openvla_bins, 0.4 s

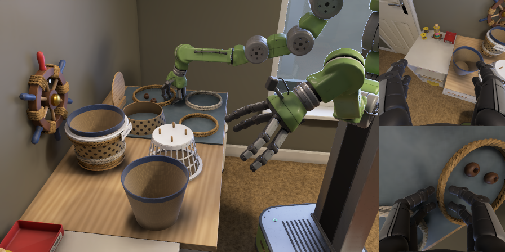R -86 -131 1695, -26 73 63, -81 -52 26, 25, tips 18 -21 147, 18 21 146, -18 20 146, -18 -21 147. L 116 31 783, -79 57 23, -13 -52 84, 126, tips 18 74 147, 18 -74 147, -18 -74 147, -18 74 147. Base. Camera 1613, 2 -85 -53

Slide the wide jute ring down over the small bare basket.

128 130 129 128 128 128 21 128 134 128 128 123 128 128 123 128 128 133 128 128 128 128 128 128 128 255 128 128 128 128 128 128 128 128 128 128 128 128 128 128 128
